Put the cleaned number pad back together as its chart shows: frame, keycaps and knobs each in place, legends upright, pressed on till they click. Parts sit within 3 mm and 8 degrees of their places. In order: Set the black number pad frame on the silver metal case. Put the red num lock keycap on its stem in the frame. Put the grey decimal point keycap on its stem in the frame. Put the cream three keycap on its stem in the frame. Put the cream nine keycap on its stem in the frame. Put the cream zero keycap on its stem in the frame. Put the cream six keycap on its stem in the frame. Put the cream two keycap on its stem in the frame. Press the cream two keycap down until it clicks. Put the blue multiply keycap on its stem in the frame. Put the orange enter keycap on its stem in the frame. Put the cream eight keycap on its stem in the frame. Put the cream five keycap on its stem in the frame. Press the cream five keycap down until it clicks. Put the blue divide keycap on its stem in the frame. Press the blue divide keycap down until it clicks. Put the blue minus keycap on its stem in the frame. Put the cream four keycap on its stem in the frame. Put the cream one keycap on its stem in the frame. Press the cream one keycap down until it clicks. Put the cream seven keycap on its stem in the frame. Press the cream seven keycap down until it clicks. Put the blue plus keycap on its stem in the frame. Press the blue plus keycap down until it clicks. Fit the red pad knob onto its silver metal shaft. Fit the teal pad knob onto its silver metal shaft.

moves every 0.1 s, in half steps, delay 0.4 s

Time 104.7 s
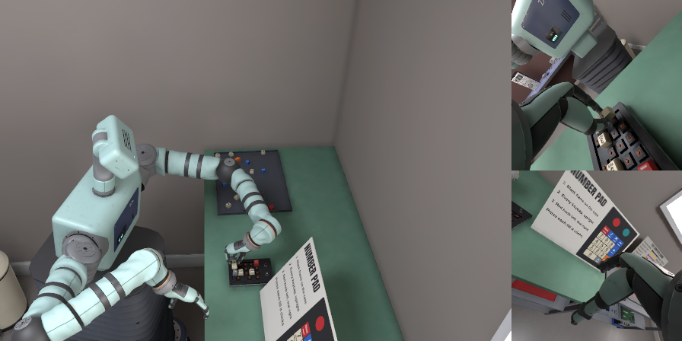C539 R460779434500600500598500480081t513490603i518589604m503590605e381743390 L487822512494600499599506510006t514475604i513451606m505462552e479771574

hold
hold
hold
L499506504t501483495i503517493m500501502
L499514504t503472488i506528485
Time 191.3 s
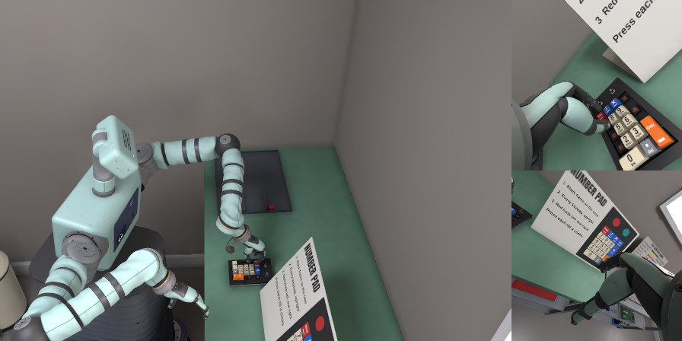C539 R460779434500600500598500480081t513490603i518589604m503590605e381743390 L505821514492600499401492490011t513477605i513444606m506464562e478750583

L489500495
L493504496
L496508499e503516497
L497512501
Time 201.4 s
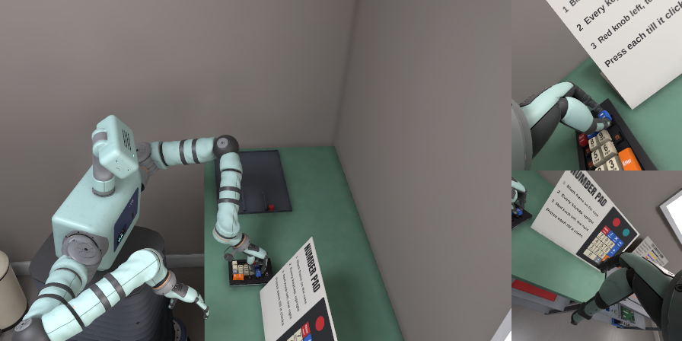C539 R460779434500600500598500480081t513490603i518589604m503590605e381744390 L509822503508598483401506489006t514475605i513452606m506462552e477745574

hold
L499502504t502482494i503518492m500500501
L499510504t503470487i506529484m500500502
L497514503t505464481i507535477m500500501
L497512501t505464481
L499510502t506464481m500500499
L499510504
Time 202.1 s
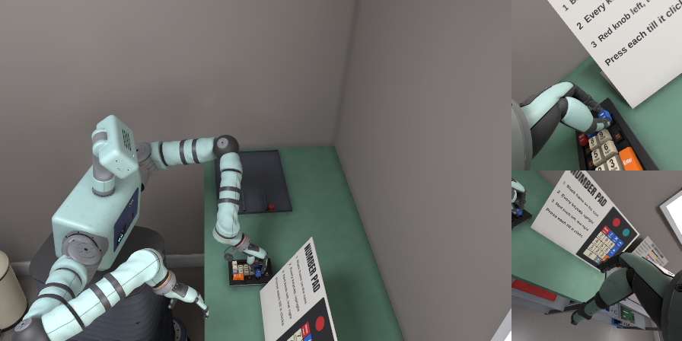C539 R460779434500600500598500480081t513490603i518589604m503590605e381744390 L509823503508598483401506489005t514475604i515452606m506462553e477746574

L499512504
L499518504502500501500
L499520504
hold
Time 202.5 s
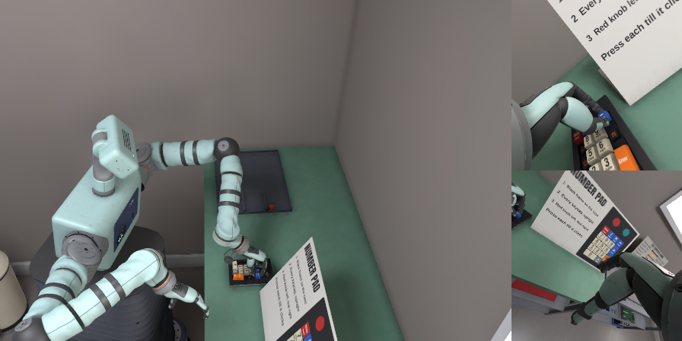C539 R460779434500600500598500480081t513490603i518589604m503590605e381744390 L509825503508598483401506489004t513474604i514453606m506462553e477748573

hold
L501512504t502481493i504520491
L501508504t500501500i500501500
L499500504i500499500
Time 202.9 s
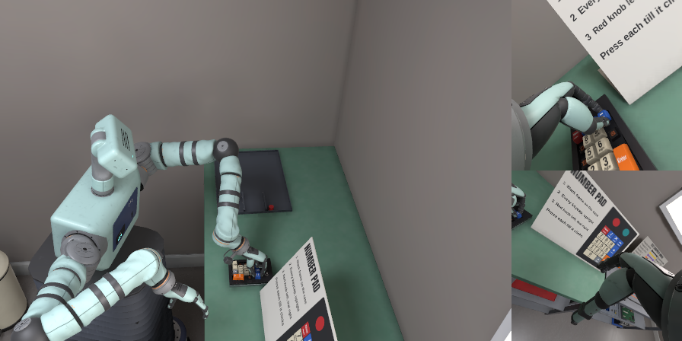C539 R460779434500600500598500480081t513490603i518589604m503590605e381744390 L509826503508598483401507490004t513474604i514452606m506462553e478748573

L499492504t500501500i500498500
L499480504t500501500i500498500
L498470508t500501500i500498500
L494472521500498500500t500505500i500492500m500501503
L490480541500496500500t500503500i500493499m500502504
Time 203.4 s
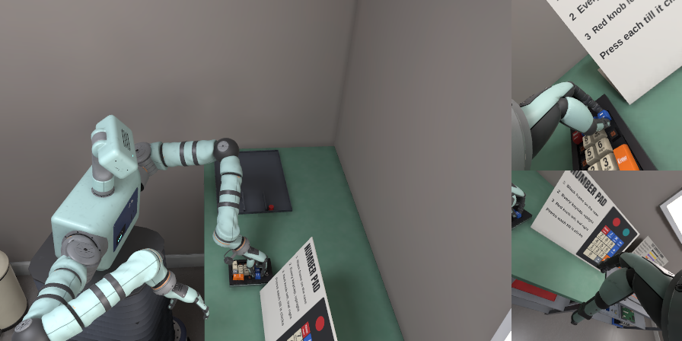C539 R460779434500600500598500480081t513490603i518589604m503590605e381744390 L509826503507598484401506490007t513476604i513451606m506462553e478748573

L486486571502494501500t499500500m500501506
L483490597504492501500i499498500m499500505
L480494611504490501500m499499505
L478498619504490501500t500499500
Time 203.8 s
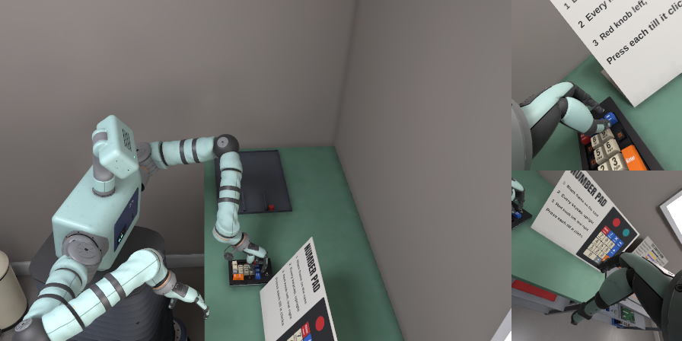C539 R460779434500600500598500480081t513490603i518589604m503590605e381744390 L509822505508598484401506489011t513478604i513448606m506462553e477745576

L476498618504490501500i500501500m500500502
L476498618504490501500
L478498619504488501500m500500501
L478498619506488502500
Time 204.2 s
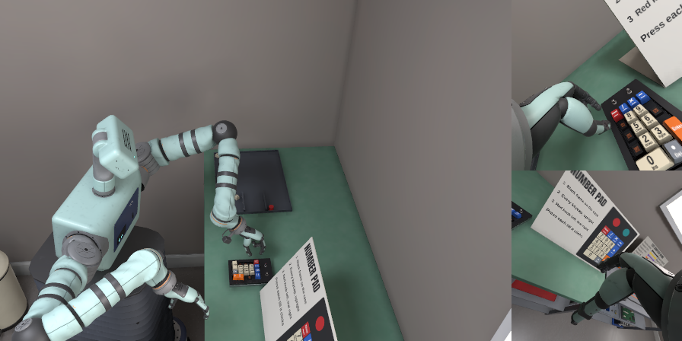C539 R460779434500600500598500480081t513490603i518589604m503590605e381744390 L505820524508599486402506483013t512479604i513442606m505464560e474740591

L478498619506490502500
L478498619504490501500
L479500617504490501500
L477500616505490504500
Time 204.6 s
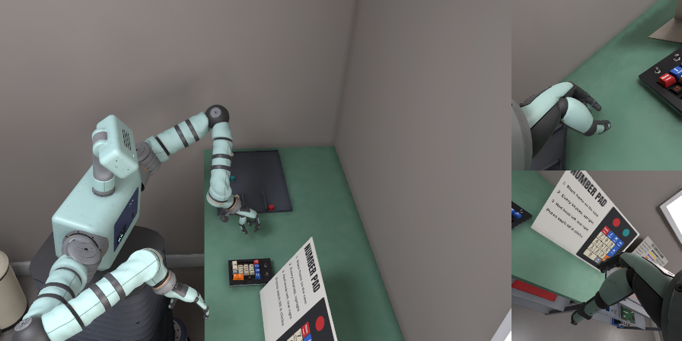C539 R460779434500600500598500480081t513490603i518589604m503590605e381744390 L500820551509599488403506476013t513478604i513443606m505464562e465738613

L477498616505488504500
L477498616504488501500
L479498617504490501500
L479496617504490501500
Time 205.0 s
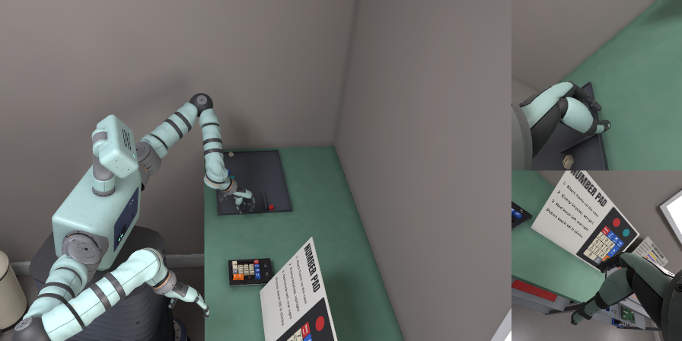C539 R460779435500600500598500480081t513490603i518589604m503590605e381744390 L496820577509599491405506469013t513478604i513443606m505463562e448740634

L477496616504490501500
L477498614506490502500
L479498615506488502500
L479496615504488501500
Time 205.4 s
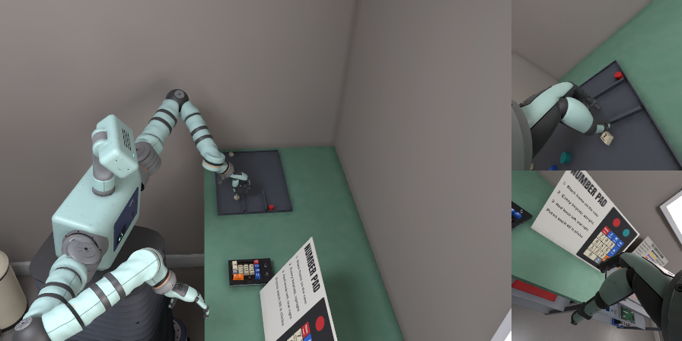C539 R460779435500600500598500480081t513490603i518589604m503590605e381744390 L491820603508600494408505461013t513478604i513443606m505463562e422746648

L477498614504490501500
L477498616504490501500
L477496616504488501500
L478496612504488501500
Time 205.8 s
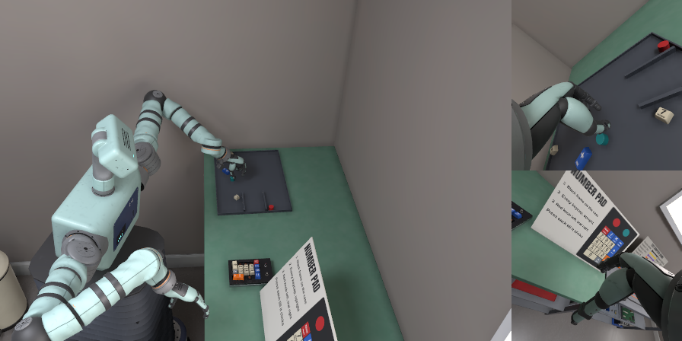C539 R460779435500600500598500480081t513490603i518589604m503590605e381744390 L486820629507600498411505454013t513478604i513443606m505463562e401749651

L481500603504490501500
L483500589504492501500
L486500565504494501500
L491500541
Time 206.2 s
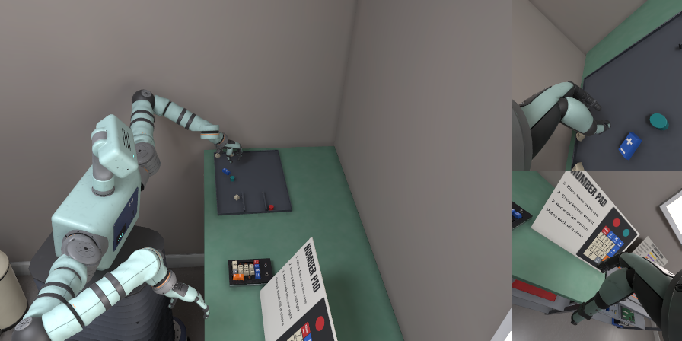C539 R460779435500600500598500480081t513490603i518589604m503590605e381744390 L482820655506600500415505447013t513478604i513443606m505463562e391748650

L494498519
Le497508501
hold
hold
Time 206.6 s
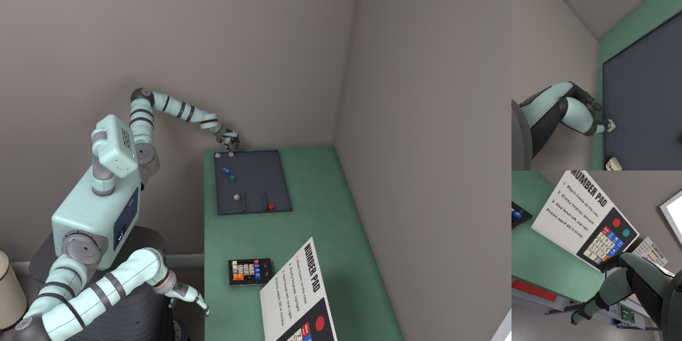C539 R460779435500600500598500480081t513490603i518589604m503590605e381744390 L478821675505600502418505442013t513478604i513443606m505463562e391746650

hold
hold
L499498497
L499496496
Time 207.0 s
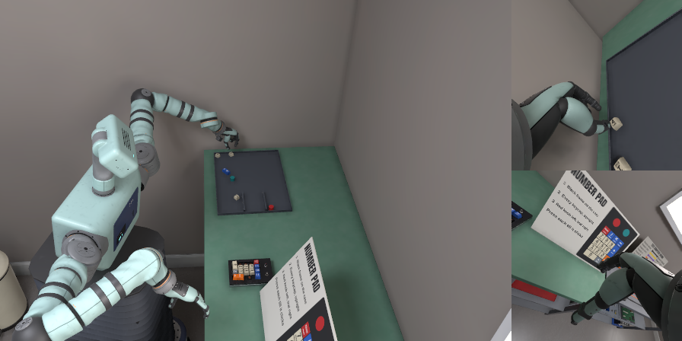C539 R460779435500600500598500480081t513490603i518589604m503590605e381744390 L478821678505600503419506442013t513478604i513443606m505463562e391747650

hold
hold
hold
L493522496500496500500t500499500i500501500
L489544495500494500500e520498502
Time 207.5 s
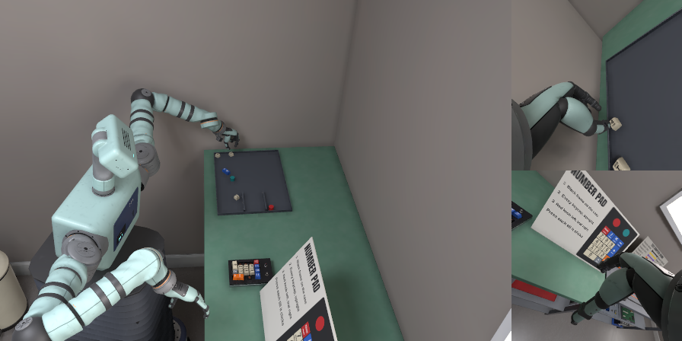C539 R460779435500600500598500480081t513490603i518589604m503590605e381744390 L478821677505600503419506442013t513478604i513443606m505463562e391747650

L493538496501496498500e525494501
L496524499
L496510499500498500500
L496502499e508496500
Le511492499
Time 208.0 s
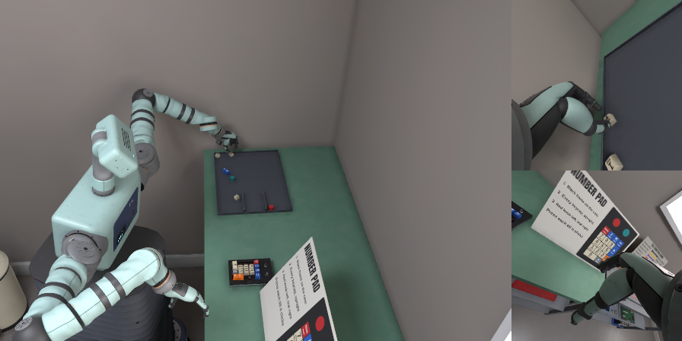C539 R460779435500600500598500480081t513490603i518589604m503590605e381744390 L477826677505600503420505440012t513478604i513443606m505463562e393747650

hold
hold
hold
L502496501t500498500i500505500
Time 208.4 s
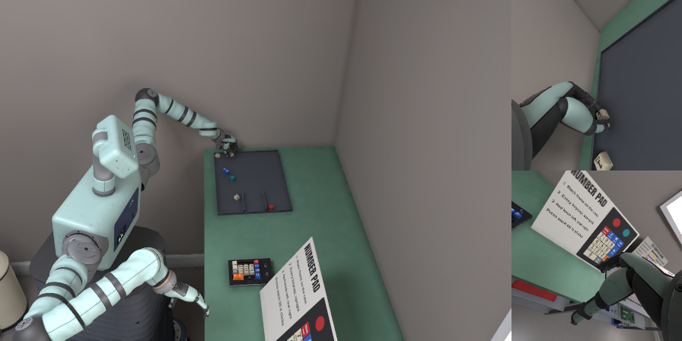C539 R460779435500600500598500480081t513490603i518589604m503590605e381744390 L477830677505600503421506439011t513477604i513443606m505463562e395746650

L503496503t500495500i500507500
Li500507500
Lt500495500i501507499
Lt500498499i501505498
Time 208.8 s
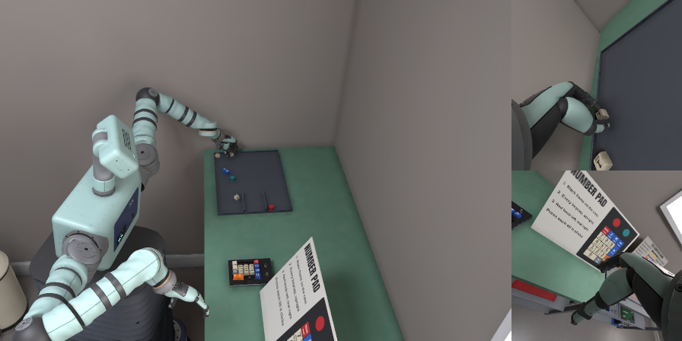C539 R460779435500600500598500480081t513490603i518589604m503590605e381745390 L477830677505600503421506439011t513477604i513443606m505463562e396746650

Lt501493498i502508497m500500498
L498496499t501491497i502509497m500500497
L498488499
L498480499m500500497
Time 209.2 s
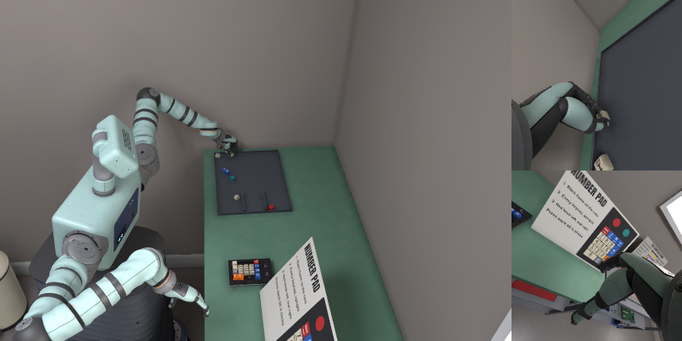C539 R460779435500600500598500480081t513490603i518589604m503590605e381745390 L477830677505600503421506439006t513475605i513449606m505463562e397745650

L496476499m500500497
L497474495
L504480480500502500500
L512488462500504500500i500509497m500500497
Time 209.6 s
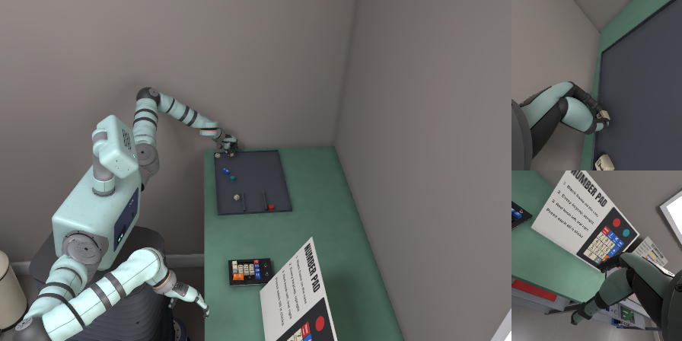C539 R460779435500600500598500480081t513490603i518589604m503590605e381745390 L477829677505600503421506439005t513474604i514450606m505463560e396745650

L521494431500508500500e507508504
L529496406500510500500e515510505
L531496392500510500500m500500498e528506504
L531498386500512500500
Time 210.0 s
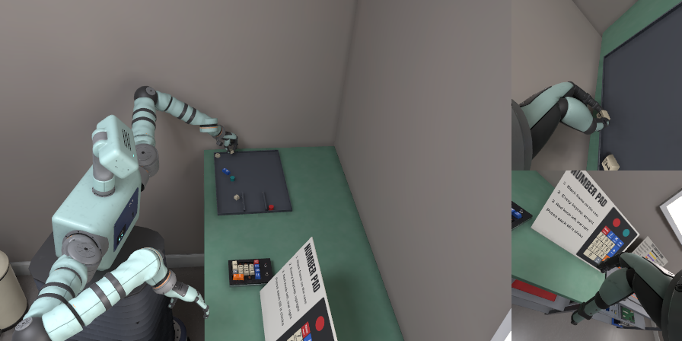C539 R460779435500600500598500480081t513490603i518589604m503590605e381745390 L478825675505600503421506440005t513474604i514450606m505463557e395744649

L530496384500512500500
L528496383498512499500
L525496384498512499500
L521498385500512500500
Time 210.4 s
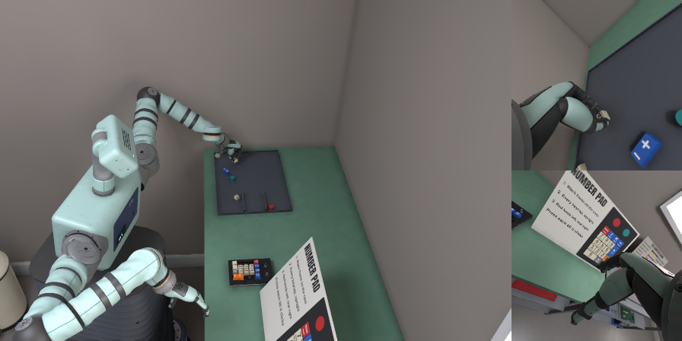C539 R460779435500600500598500480081t513490603i518589604m503590605e381745390 L484825656505600503417506445005t513474604i513450605m505463554e398745650

L519498384500512500500
L519496384498512499500
L517496384498512499500
L515496383500512500500e600502460
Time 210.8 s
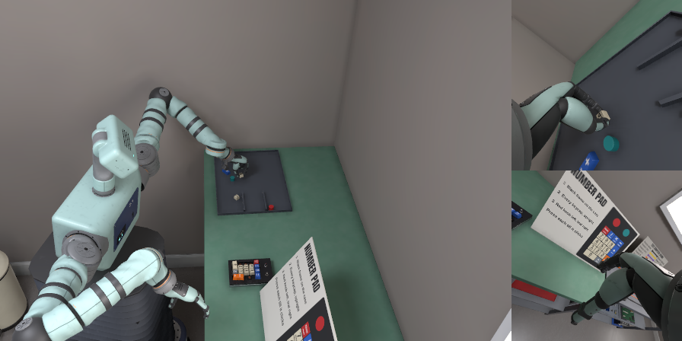C539 R460779435500600500598500480081t513490603i518589604m503590605e381744390 L491824630505600503412506453005t513474604i513450605m505463553e411745650

L513496383499512502500
L511496382498512499500
L507496383498512499500
L506494385500512500500
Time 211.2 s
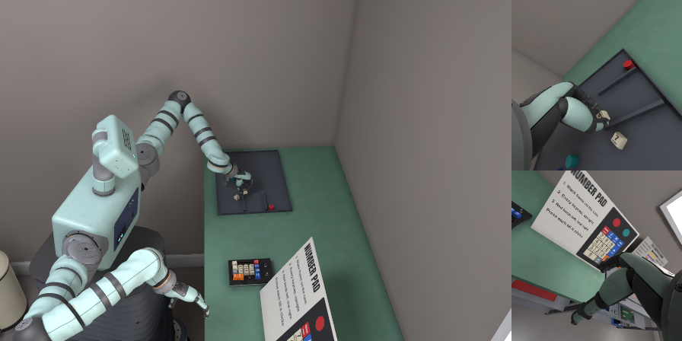C539 R460779435500600500598500480081t513490603i518589604m503590605e381744390 L495824604506600502408506461005t513474604i513450605m505463553e430746646

L504488384500512500500
L502484384498512499500e570492409
L501484383498512499500
L499484382498512499500
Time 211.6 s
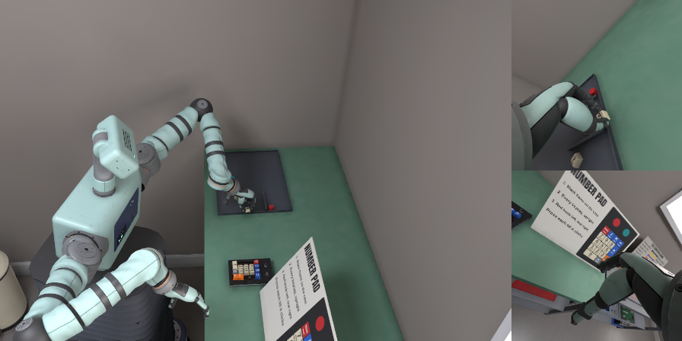C539 R460779435500600500598500480081t513490603i518589604m503590605e381744390 L498824578506600502405506469005t513474604i513450605m505463553e452747633

L496490384498512499500
L494496385500512500500
L493498395500512500500
L492500410498510499500
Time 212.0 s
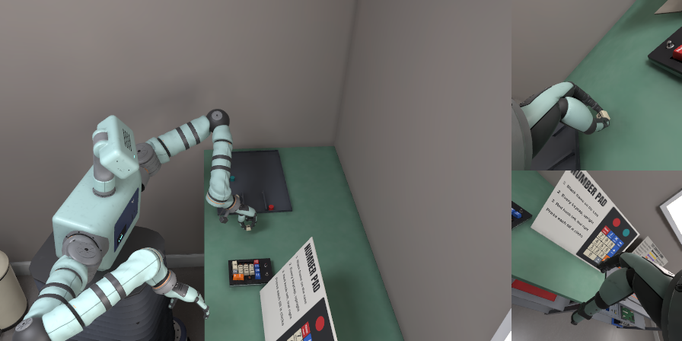C539 R460779435500600500598500480081t513490603i518589604m503590605e381744390 L499822551506600501403506478005t513474604i513450605m505463553e468746612

L493500435498508499500
L495500461498506499500e502494461
L499498483e499492477
Le500500494
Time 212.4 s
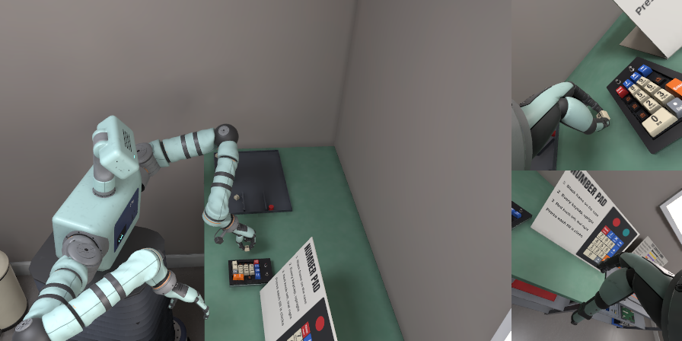C539 R460779434500600500598500480081t513490603i518589604m503590605e381744390 L498821526506600502401506487005t513474604i513450605m505463553e476746590

hold
hold
hold
hold
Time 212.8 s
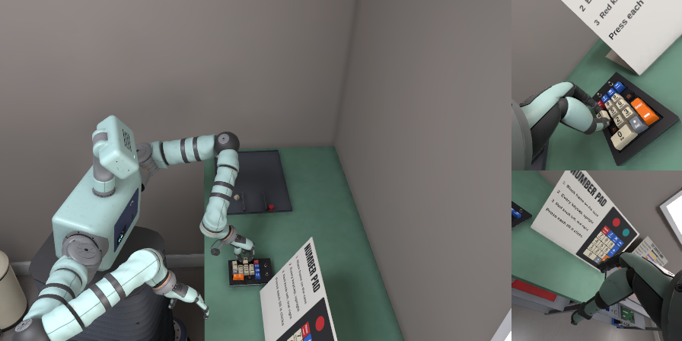C539 R460779434500600500598500480081t513490603i518589604m503590605e381744390 L497822515506600501401506491005t513474604i513450605m505463553e477746579

L498498506
hold
hold
L499496504
hold
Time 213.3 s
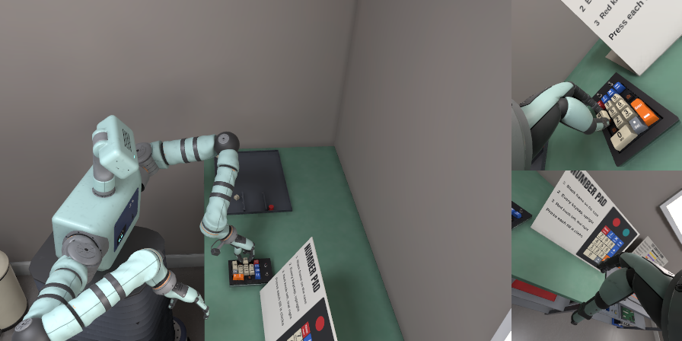C539 R460779434500600500598500480081t513490603i518589604m503590605e381744390 L498822515506600500401506491005t513474604i513450605m505463553e477746580

hold
L499506502500498500500t503483494i503517494
L499516502t504472487i505527486m500500501
L499516502t505465481i507533480m500499500
L499512502
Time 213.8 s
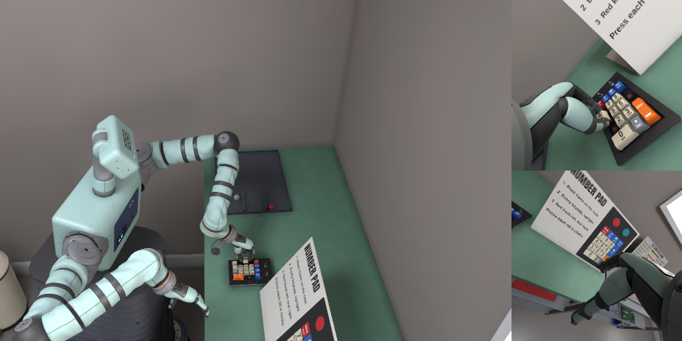C539 R460779434500600500598500480081t513490603i518589604m503590605e381744390 L498822515506600500401506491005t513474604i513450605m505463553e477746580

L497510501i507533479
L499510502m500500499
L499514502
L499518504e501504490
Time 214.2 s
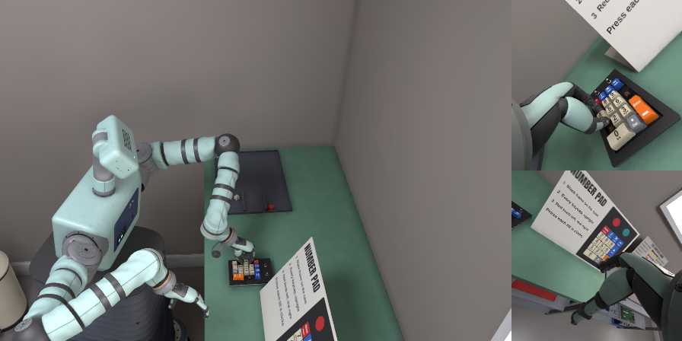C539 R460779434500600500598500480081t513490603i518589604m503590605e381744390 L498825515506600501401506490003t514472604i514451605m505463554e478748579

L501518504
hold
hold
L501510504t503474489i506527486
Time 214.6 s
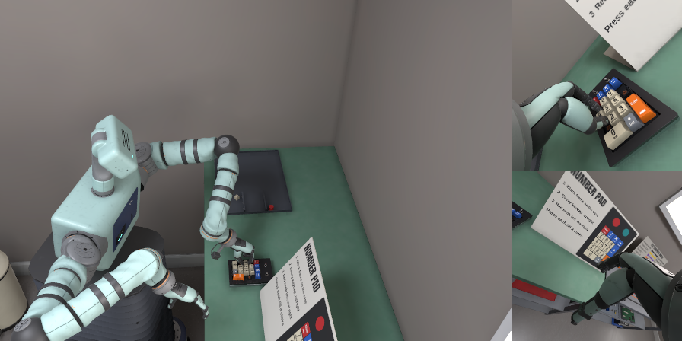C539 R460779434500600500598500480081t513490603i518589604m503590605e381744390 L498826515506600500401506490003t513472604i513450605m505462553e478749579

L501506504t501491497i502510497
L499500504t500501500i500499500
L499494504i500498500
L499484504t500501500i499498500
L498472506500498500500t500501500i499498500
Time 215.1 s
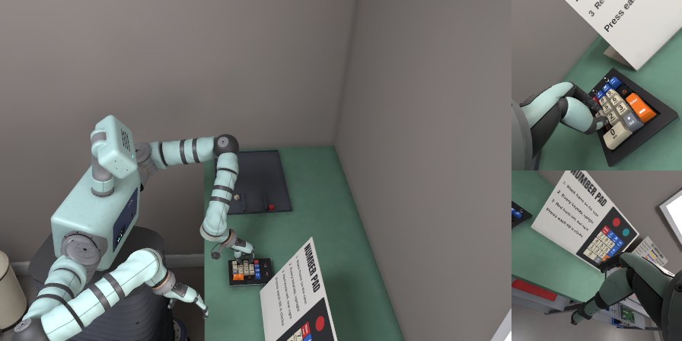C539 R460779434500600500598500480081t513490603i518589604m503590605e382745390 L498826515506600500401506490004t513472604i513450605m505462553e478748578

L494470521500492500500t500502500i500496500
L491476541500484500500m500500502
L488484572500472500500m500503504
L484490598500460500500m500501506
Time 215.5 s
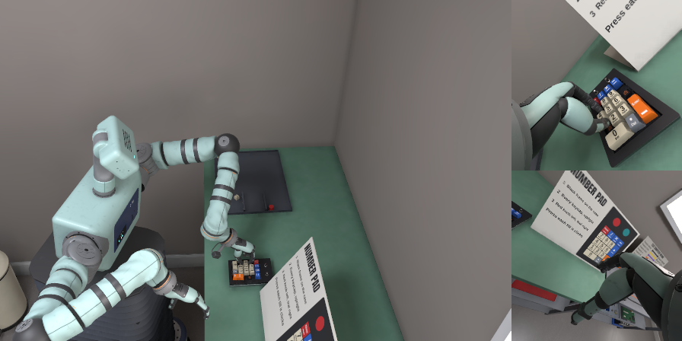C539 R460779434500600500598500480081t513490603i518589604m503590605e381745390 L498825515506600500401506490007t513475604i513448606m505462553e477746578

L482494612500454500500m500500503
L481498617502452501500m500500502
L480498619502452501500t499500501m500500502
L478498619502452501500
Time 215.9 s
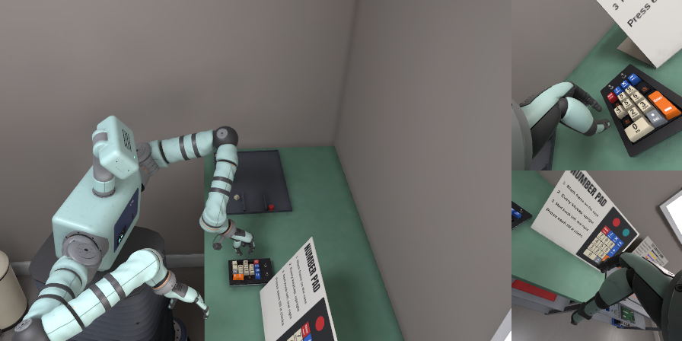C539 R460779434500600500598500480081t513490603i518589604m503590605e381744390 L496820525506600501403506477010t513477604i513445606m505463554e476742584

L478498619502450501500m500500502
L478498619502450501500m500500502
L476498618502450501500m500500502
L474498618502452501500
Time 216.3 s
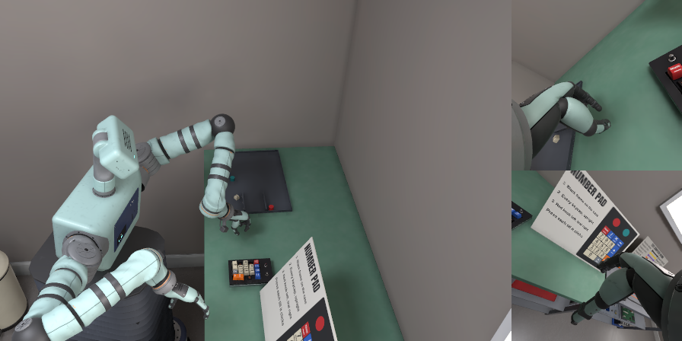C539 R460779434500600500598500480081t513490603i518589604m503590605e381744390 L493820550505600502417505445011t513477604i513444606m505464558e472739600

L472498617502452501500m500499502
L472498617501450503500
L472498617502450501500
L472498617502452501500
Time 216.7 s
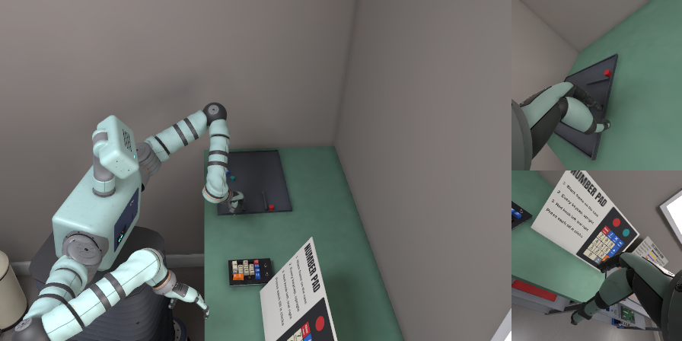C539 R460779434500600500598500480081t513490603i518589604m503590605e381744390 L488820576504600504443505418010t512477605i513444606m505464561e463739617

L470498618502452501500
L468498618502450501500
L468498616502450501500
L468498616502452501500
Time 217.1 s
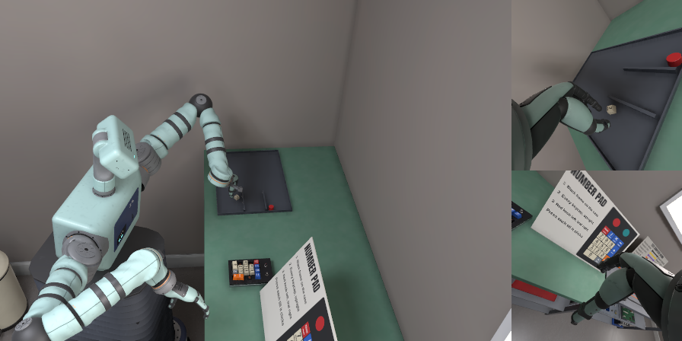C539 R460779435500600500598500480081t513490603i518589604m503590605e381744390 L482820602502600504477505403011t512477605i513444606m505463562e448740634

L467498615502452501500
L466498617502452501500
L464498617504452501500e460498509
L465498613504452501500e474496504
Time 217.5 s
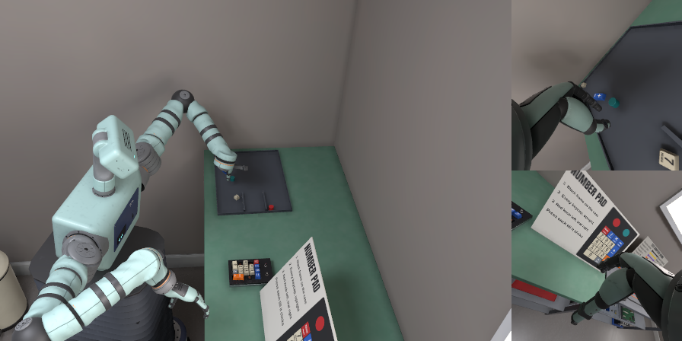C539 R460779435500600500598500480081t513490603i518589604m503590605e381744390 L475820627499600504514504401011t512477605i513444606m505463562e429744646

L468498603503456499500
L470500589503464499500
L477500566502474501500
L485500541502482501500
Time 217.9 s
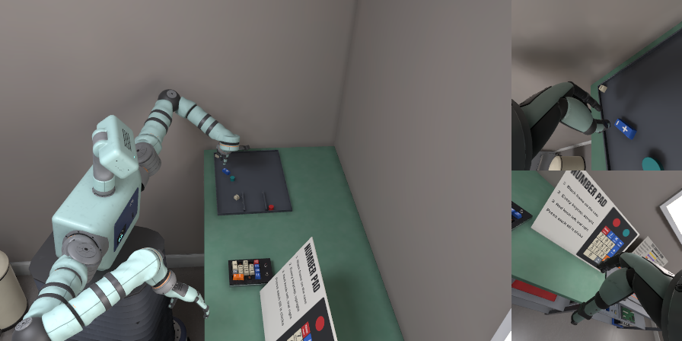C539 R460779435500600500598500480081t513490603i518589604m503590605e381744390 L468820653497600504549505413011t512477605i513444606m505463562e416746650

L492498520
hold
hold
hold
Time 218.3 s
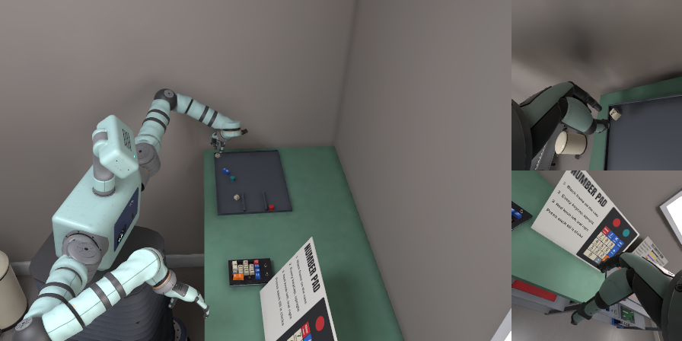C539 R460779435500600500598500480081t513490603i518589604m503590605e381745390 L462821672496600503571505430011t512477605i513444606m505463562e414746650

hold
hold
L499498497
hold
